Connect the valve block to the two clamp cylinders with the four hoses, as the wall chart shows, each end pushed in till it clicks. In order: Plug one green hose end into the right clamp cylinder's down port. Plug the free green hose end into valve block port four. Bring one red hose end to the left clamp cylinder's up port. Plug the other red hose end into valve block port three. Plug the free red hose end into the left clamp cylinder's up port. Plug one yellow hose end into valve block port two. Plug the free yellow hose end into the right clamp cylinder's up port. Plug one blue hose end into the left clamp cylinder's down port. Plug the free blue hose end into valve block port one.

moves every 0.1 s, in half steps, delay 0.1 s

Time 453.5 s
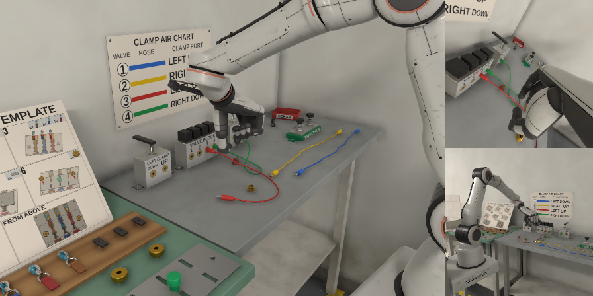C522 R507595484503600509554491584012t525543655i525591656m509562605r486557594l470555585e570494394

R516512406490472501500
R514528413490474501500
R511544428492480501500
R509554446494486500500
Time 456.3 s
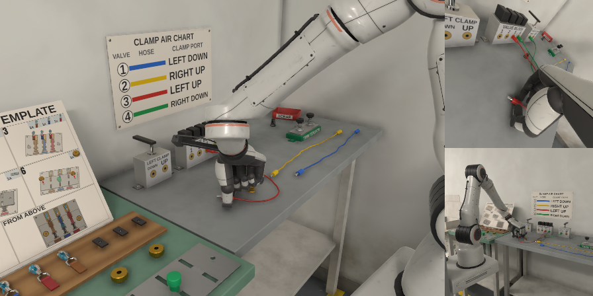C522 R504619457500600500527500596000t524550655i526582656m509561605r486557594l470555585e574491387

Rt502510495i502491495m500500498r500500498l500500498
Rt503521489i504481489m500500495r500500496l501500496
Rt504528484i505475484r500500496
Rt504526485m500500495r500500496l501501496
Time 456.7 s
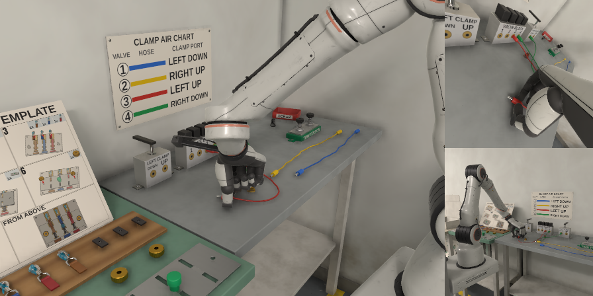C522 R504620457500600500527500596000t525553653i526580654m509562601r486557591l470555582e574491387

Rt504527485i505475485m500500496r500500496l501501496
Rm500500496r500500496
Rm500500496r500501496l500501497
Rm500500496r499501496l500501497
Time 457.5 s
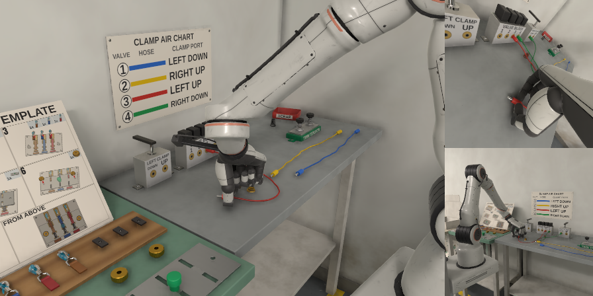C522 R504618457500600500527501596000t524554653i527580655m509562591r486558581l469558574e574491387

R518422504500508500500
R523404507500510500500m500501499r499502499l500501499
R526396508500510500500
R525392510499512498500
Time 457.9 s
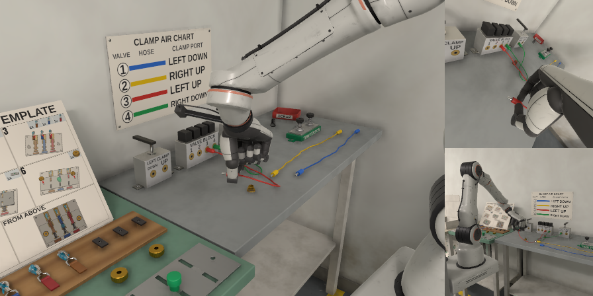C522 R508601458499600500532500595000t524554653i526580655m509564589r486560580l469559572e583489383

R524390513499514498500
R507396519499514498500
R483404529499514498500
R453424542499516498500
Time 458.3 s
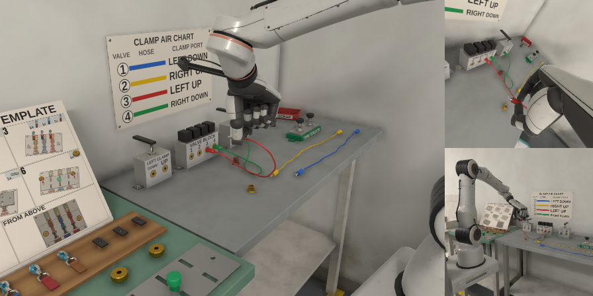C522 R509575462499600500542500591000t524554653i526580655m509564589r485561580l469559572e588488381

R427450551499516498500
R412478552499514498500
R404496552500512500500
R406516547501512502500
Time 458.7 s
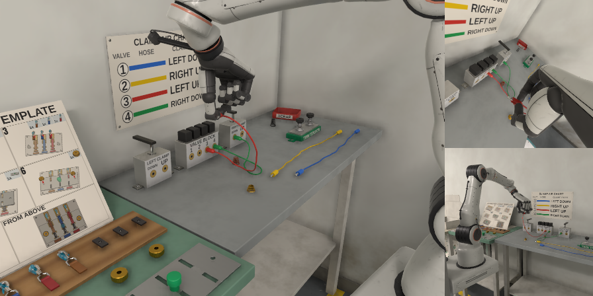C522 R494569472501600499551500586000t524554653i526580655m509564589r485561580l469559572e574492389

R414534538501512502500
R426552526503512501500
R447568512503512501500
R466578499501510502500
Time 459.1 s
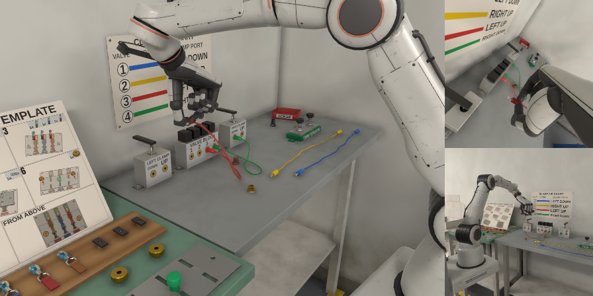C522 R475579479501600500560500580000t524554653i526580655m509564589r485561580l469559572e550505401

R483582489501508502500
R492580484501508504500
R499576484501508504500
R499566485501506502500
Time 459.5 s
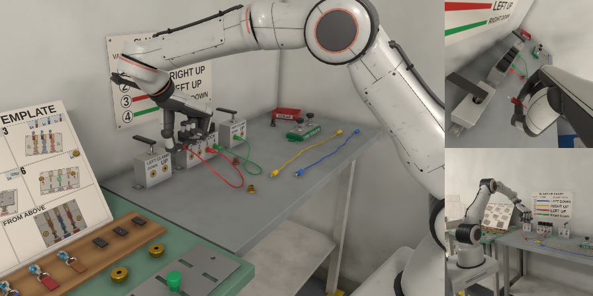C522 R472595477500600500565500576000t524554653i526580655m509564589r485561580l469559572e546509402

R500548487500504500500
R501528491
hold
hold
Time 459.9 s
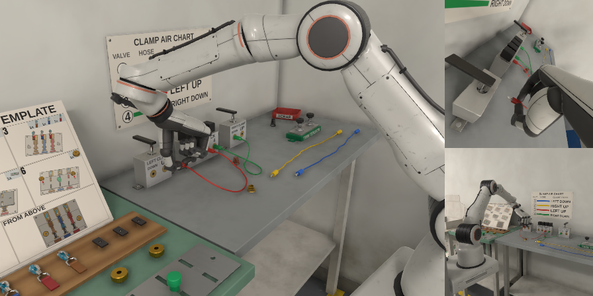C522 R472605474500600500567500575000t524554653i526580655m509564589r485561580l469559572e543511402

hold
R503498501500502500500
hold
hold
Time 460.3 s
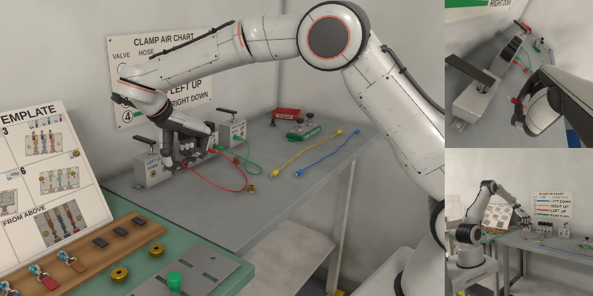C522 R472605474500600500567500574000t524554653i526580655m509564589r485561580l469559572e543511402

R499510503
R494524508500502500500
R486532515500504500500
R481530519499504503500
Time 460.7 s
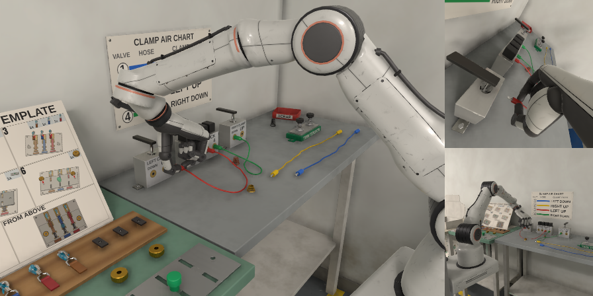C522 R470609476501600500568500573000t524554653i526580655m509564589r485561580l469559572e540515404

R482520517
R486508513
R493500509
hold
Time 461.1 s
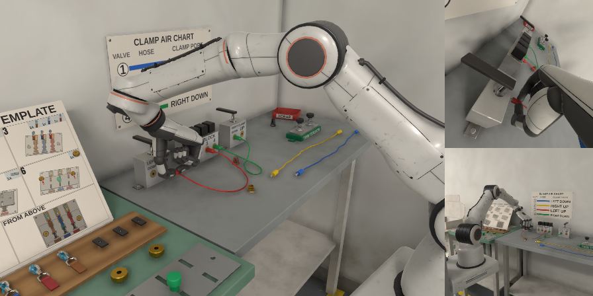C522 R467612479500600499569501572000t524554653i526580655m509564589r485561580l469559572e537519406

hold
hold
R497498503
R493498505502500499500
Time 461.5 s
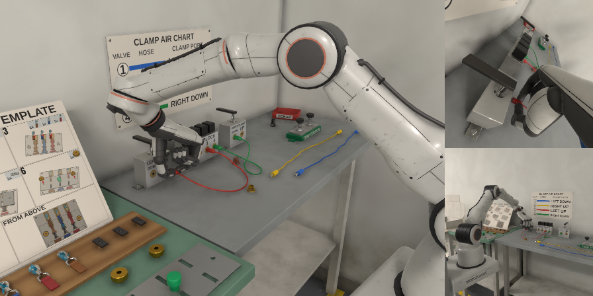C522 R466612479500600499569501572000t524554653i526580655m509564589r485561580l469559572e536519407

R494498506
R493498505
R497496503
hold
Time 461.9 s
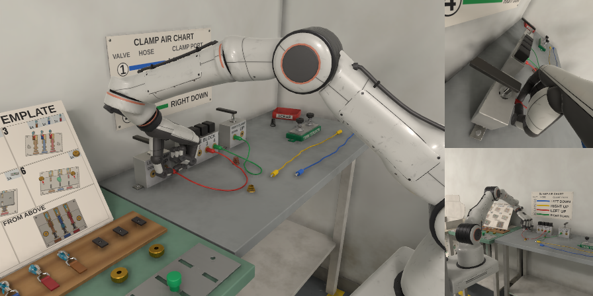C522 R465612481500600500569500572000t524554653i526580655m509564589r485561580l469559572e535522407

Rt506526485
hold
hold
R496498506
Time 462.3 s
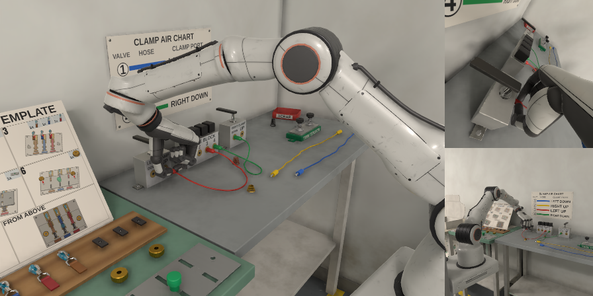C522 R465612481500600500569500572000t524554653i526580655m509564589r485561580l469559572e535522407

R488498508
R485496512500500500500
R484496514
R480496515t505526485
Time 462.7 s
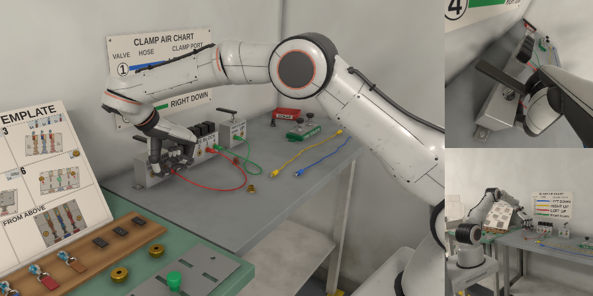C522 R463612482500600500570500572000t524554653i526580655m509564589r485561580l469559572e533524408

R482498515
R483496512
hold
hold
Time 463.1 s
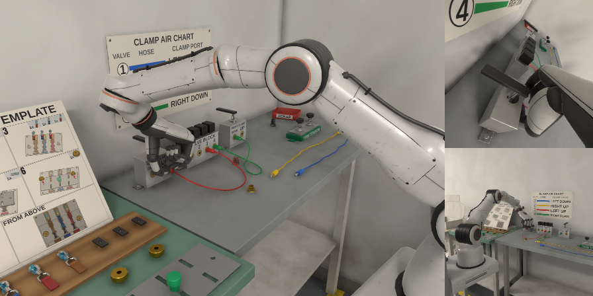C522 R461612483500600500570500571000t519555653i526580656m509564589r485561580l469559572e531527409

hold
R500496500t505513494i503486493
R509498495t501500500i500499500
R509498495t500499500i500501500
Rt499499499
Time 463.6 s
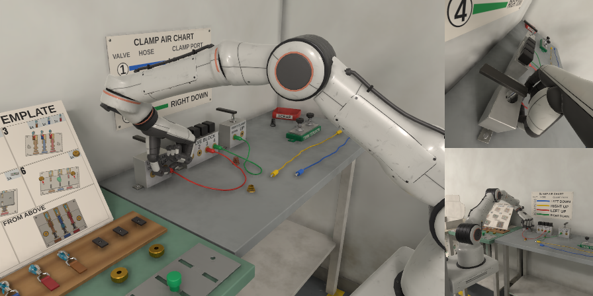C522 R462612483500600501569500572000t520553654i526581656m509564589r485561580l469559572e533525409

Rt499499499i499501499
Rt499498499i499502499
Rt499497500i499503500
Ri500503500
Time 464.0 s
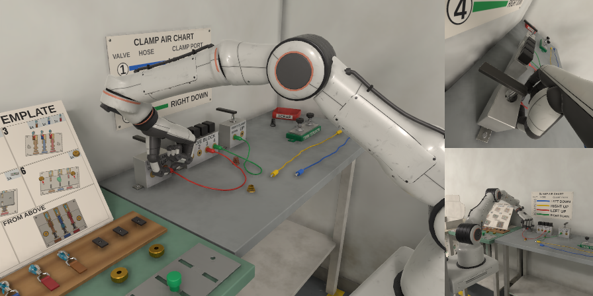C522 R462612482500600500569500572002t519550653i525584656m509564589r485561580l469559572e533524409

R506486498t501498500i500501500m500499502r500499502l500499502
R511470496t503499501m500499508r500498506
R528456490500496500500t504494502i499504501m500497511r501498505l501497507
R554452484500488500500t504495502m500498510r501498509l500499504
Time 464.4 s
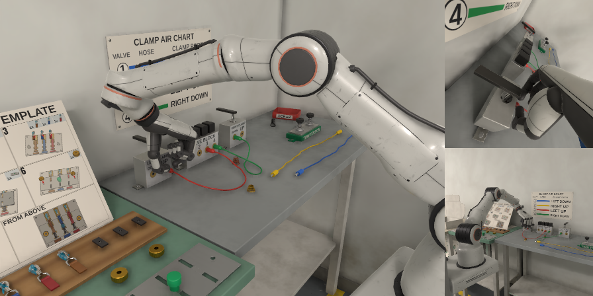C522 R465607481500600500568500573006t521547654i525587656m509562597r486559585l469558575e536520407

R575452478500482500500m500500507r500499507l501498507
R589454476500478500500m500500503r499499506l501499506
R593462481499472498500t501499500m500501503l502498504
R597468486499464498500r500500502l501500502
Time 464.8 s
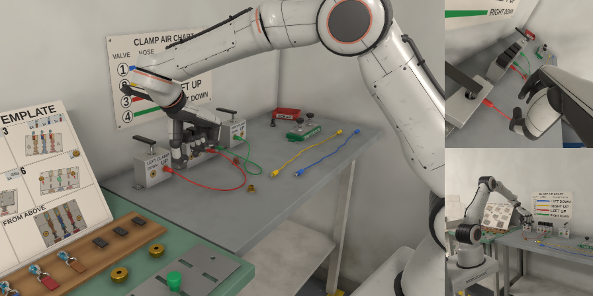C522 R480599477499600500557500582011t524544655i525590657m509561603r486557592l469556583e550505401

R592476491499458498500l500500501
R584484498499454498500
R575494504499450498500
R570498507499450498500m500500501l501500501
